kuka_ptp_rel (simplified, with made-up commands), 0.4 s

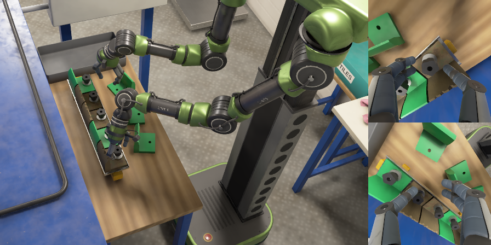R joints 22 -4 108 -14 -67 -159, 463 -403 1007, 0 0 -100, -74 67 0, 48, tips 0 -33 146, 12 32 146, -12 32 146. L joints -41 26 61 -40 -82 -96, 545 -85 961, 0 0 -100, 77 64 0, 55, tips 0 37 145, 12 -35 147, -12 -35 147. Torso joints 816. Base. Camera 900 852 2438, -35 -51 -79, -89 44 11

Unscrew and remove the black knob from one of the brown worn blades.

R: PTP_REL {A1 -0.02, A2 -0.05, A3 0.09, A4 -0.02, A5 -0.02, A6 0.02}
R: GRIP(47.4)
L: PTP_REL {A1 0.00, A2 -0.08, A3 0.16, A4 0.01, A5 -0.04, A6 -0.04}
L: GRIP(40.1)
L: SET_thumb({thumb_x 0.0, thumb_y -5.6, thumb_z 0.1})
L: SET_index({index_x 0.0, index_y 5.2, index_z 0.1})
L: SET_middle({middle_x 0.0, middle_y 5.2, middle_z 0.1})
